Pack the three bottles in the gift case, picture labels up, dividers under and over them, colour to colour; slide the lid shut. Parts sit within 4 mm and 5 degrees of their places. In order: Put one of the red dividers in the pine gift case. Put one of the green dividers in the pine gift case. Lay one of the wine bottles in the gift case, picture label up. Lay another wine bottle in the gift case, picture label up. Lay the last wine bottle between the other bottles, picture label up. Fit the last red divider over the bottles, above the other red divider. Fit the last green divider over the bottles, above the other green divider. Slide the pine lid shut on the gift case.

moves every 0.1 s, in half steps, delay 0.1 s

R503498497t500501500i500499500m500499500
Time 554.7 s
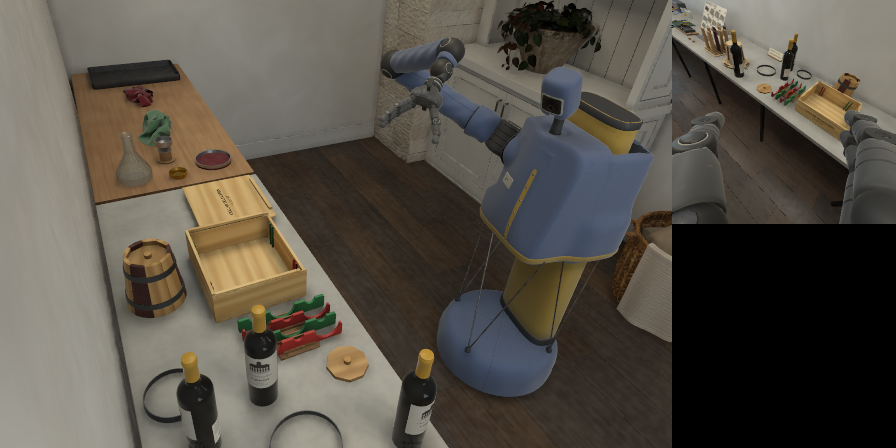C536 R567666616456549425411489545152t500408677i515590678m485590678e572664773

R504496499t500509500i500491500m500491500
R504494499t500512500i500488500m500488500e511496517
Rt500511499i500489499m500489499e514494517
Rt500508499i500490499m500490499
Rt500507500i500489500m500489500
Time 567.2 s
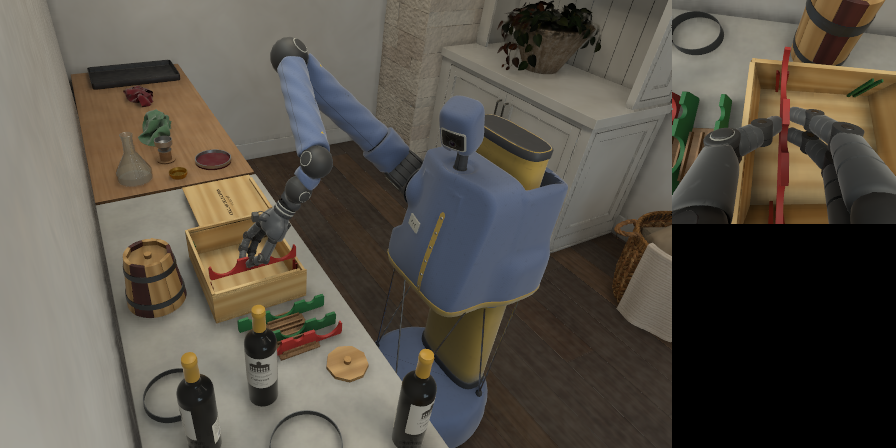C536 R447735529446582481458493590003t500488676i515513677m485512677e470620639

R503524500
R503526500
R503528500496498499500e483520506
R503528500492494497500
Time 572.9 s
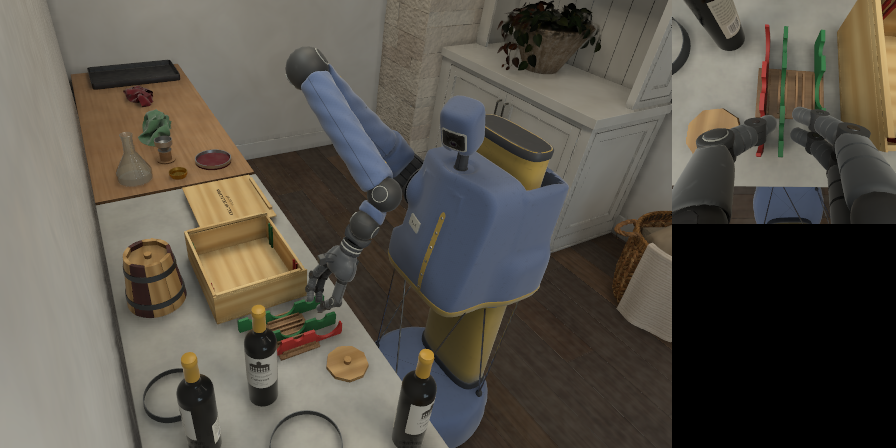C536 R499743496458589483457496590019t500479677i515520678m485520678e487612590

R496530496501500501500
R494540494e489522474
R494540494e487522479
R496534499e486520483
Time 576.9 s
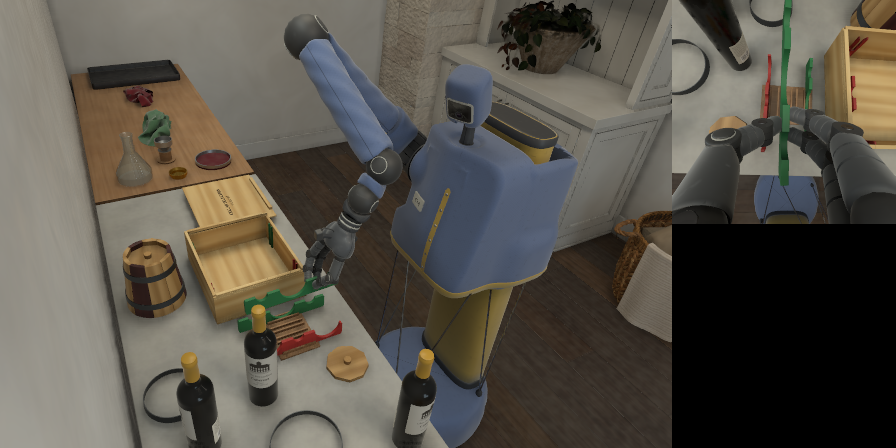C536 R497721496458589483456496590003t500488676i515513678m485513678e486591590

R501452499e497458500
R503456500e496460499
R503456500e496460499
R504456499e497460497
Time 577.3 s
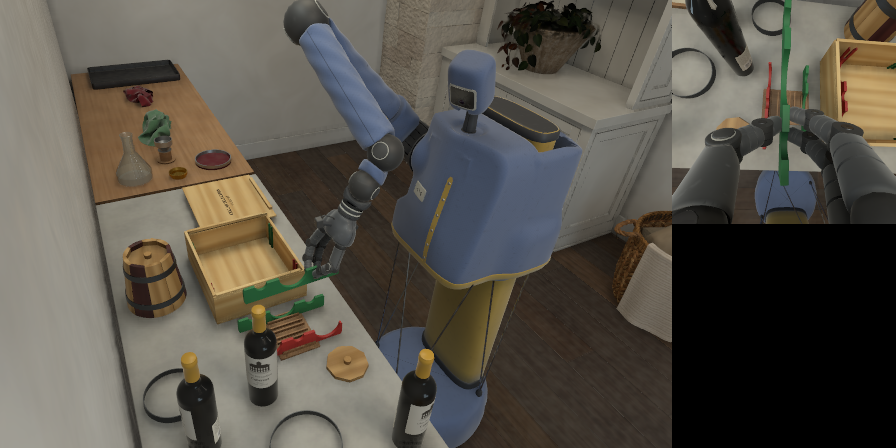C536 R496712496458589483456496590003t500488676i515513678m485513678e486581590

R504462499e494464494
R504474499e493474493
hold
hold
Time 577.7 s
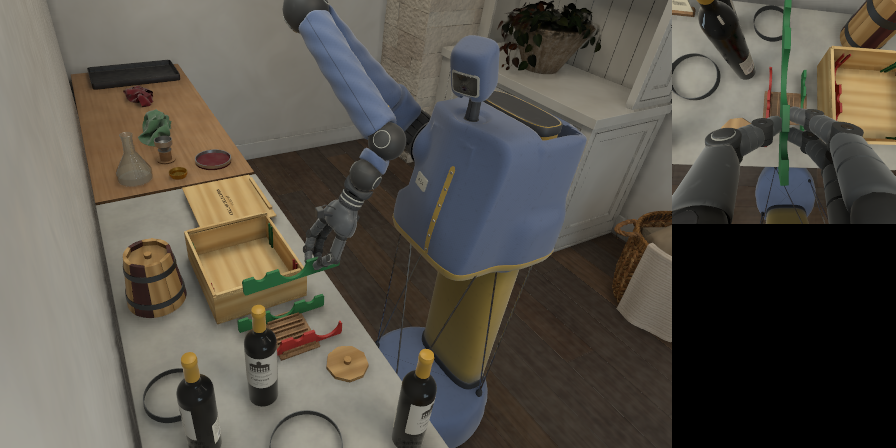C536 R497705496458589483456496590003t500488676i515513678m485513678e485573589

hold
hold
R503496500
R501496501
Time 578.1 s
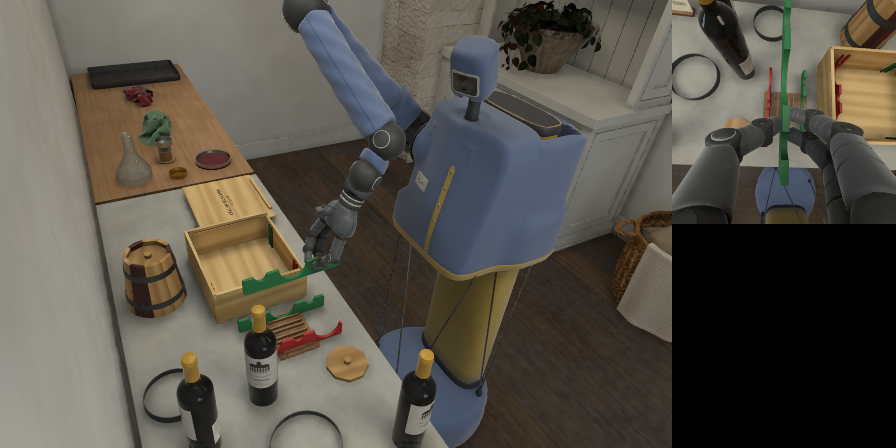C536 R497705496458589483456496590003t500488676i515513678m485513678e485573589

R496498510
R489500523
R476502544t500528484i500476488m500476488
R461504563e468506565
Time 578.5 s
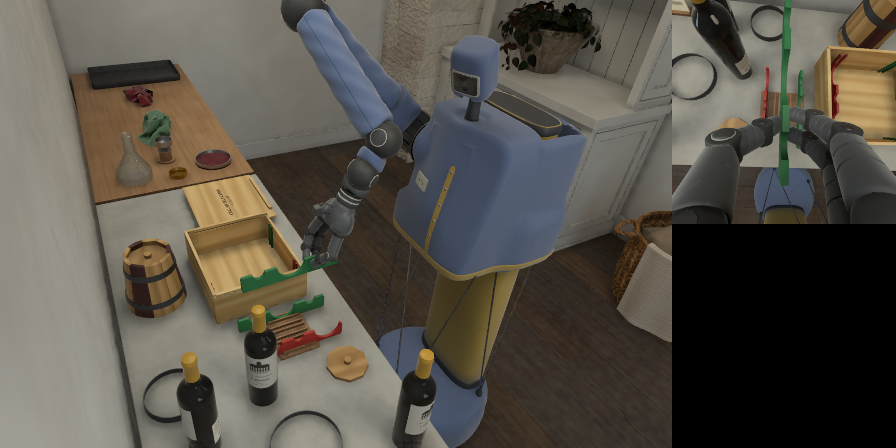C536 R494706499458589483456496590003t500488676i515513678m485513678e484573591

R451508582e463508585
R449508590e460514596
R446510596e458522606
R444512594501502501500e460526607
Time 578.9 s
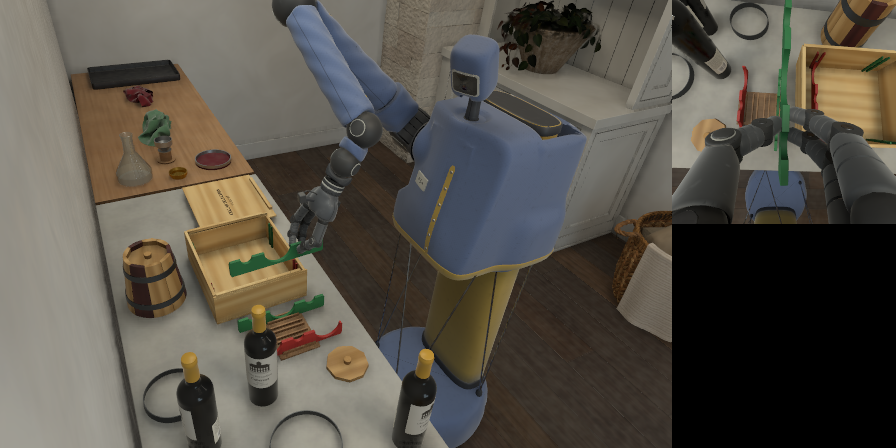C536 R483708517458589483456496590003t500488676i515513678m485513678e477575609

R444514594e463530610
R444514594e467532617
R444514594e471538621
R446514593e475542623
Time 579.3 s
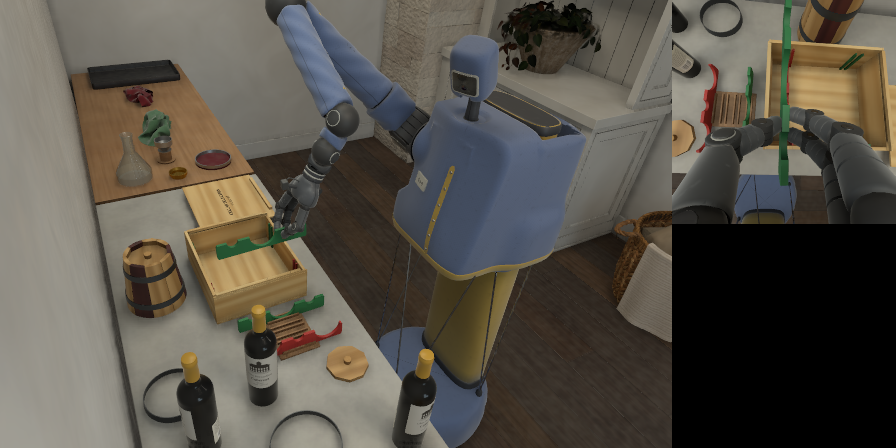C536 R471711538457589483457496590003t500488676i515513678m485513678e469580633

R444516594e478548626
R444518592e484554626
R444524592e488562627
R447526592e494566627
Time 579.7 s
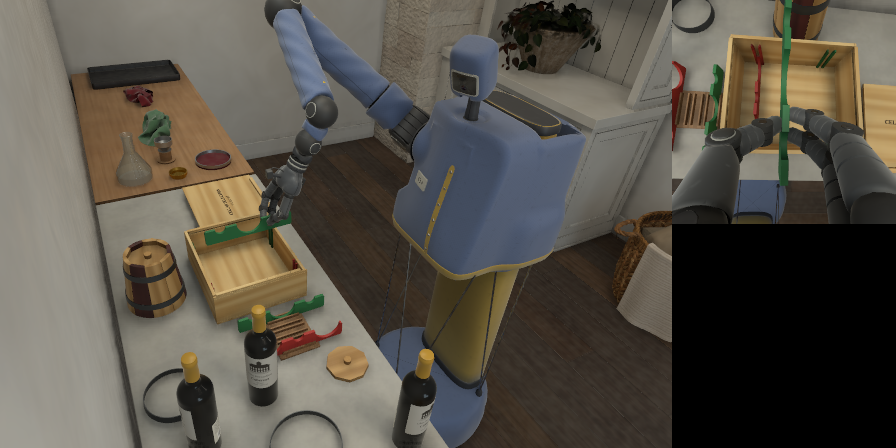C536 R458716558457589484457496590003t500488676i515513678m485513678e465590659

R447530589e498570623
R449536587e502578619
R456540575e505576602
R466542559e504568581
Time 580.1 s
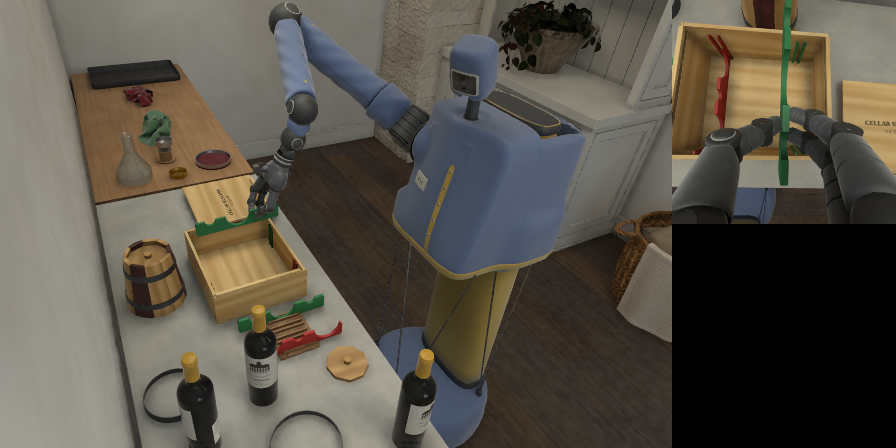C536 R446724577458589484457496590003t500488676i515513678m485513678e465605686

R479536541
R487526524
R496512510
R500502503
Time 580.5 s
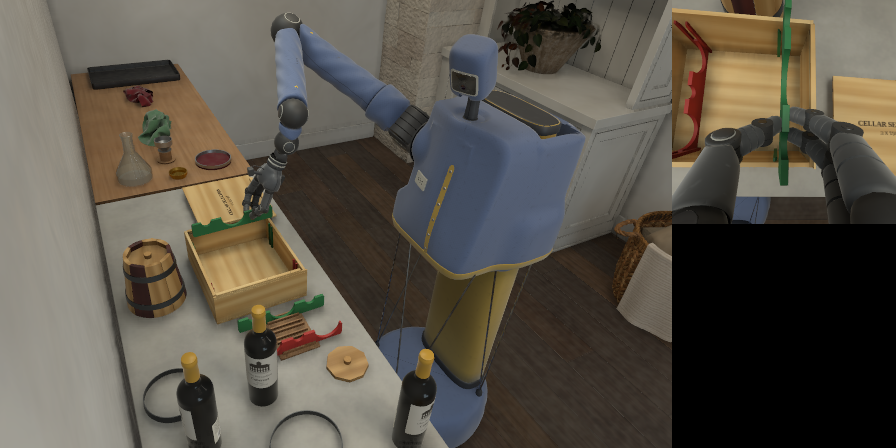C536 R441731585457589484457495590003t500488676i515513678m485513678e465615697

hold
hold
R503500497
R503506494501500501500e489522500
R500512492503500503500e480530494
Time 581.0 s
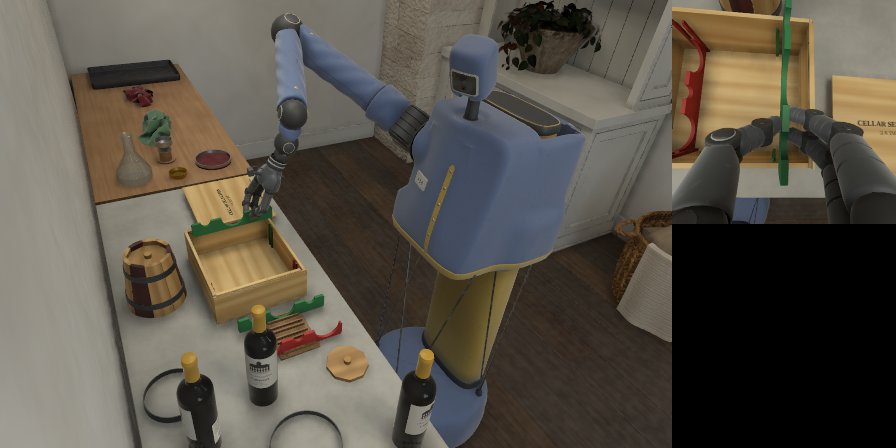C536 R441732585457589484457495590003t500488676i515513678m485513678e465616698

R500518492503500503500e479532490
R500522492503500503500
R501524493
R501524496501500501500
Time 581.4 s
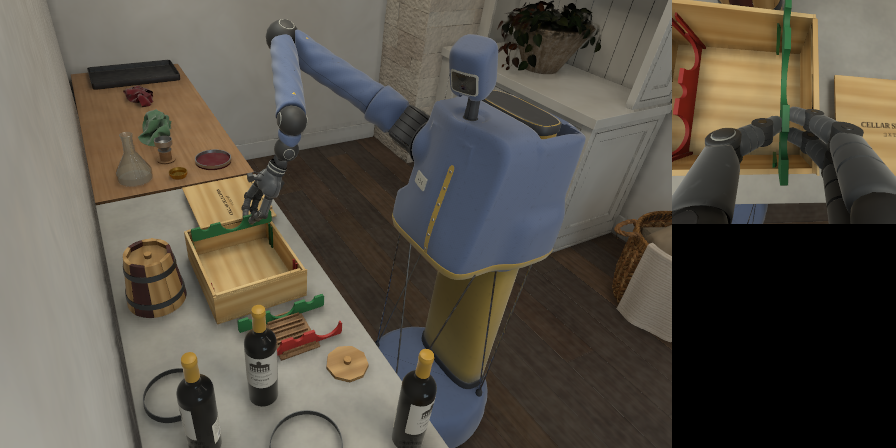C536 R441736584456589486457493590003t500488676i515513678m485513678e461620694

R501524499
R501528499
R504532499
R504534499501500501500e487520490
